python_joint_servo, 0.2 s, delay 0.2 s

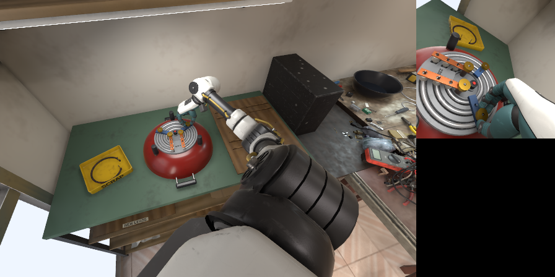R joints 19 45 81 68 -75 -44, 482 -456 130, -1 -1 -100, 80 60 -1, 17, tips 13 31 124, 24 63 125, 6 63 124, -10 40 60, -21 40 54. Torso joints 455. Base. Head -51 51. Camera 39 -66 732, 40 -49 -78, -78 -63 0
arm.servo_j([0.323, 0.779, 1.413, 1.179, -1.314, -0.771])
arm.gripper.move(0.017)
arm.move_thumb(0.013, 0.031, 0.124)
arm.move_index(0.024, 0.063, 0.125)
arm.move_middle(0.006, 0.063, 0.124)
arm.move_ring(-0.010, 0.040, 0.060)
arm.move_little(-0.021, 0.040, 0.054)
torso.move(0.455)
base.move(0.000, 0.000, 0.000)
head.move(-0.890, 0.888)

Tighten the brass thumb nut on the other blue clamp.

arm.servo_j([0.134, 0.703, 1.674, 0.612, -1.153, 0.159])
arm.gripper.move(0.002)
arm.move_thumb(0.016, 0.042, 0.121)
arm.move_index(0.023, 0.057, 0.123)
arm.move_middle(0.006, 0.057, 0.122)
arm.move_ring(-0.010, 0.041, 0.057)
arm.move_little(-0.021, 0.041, 0.051)
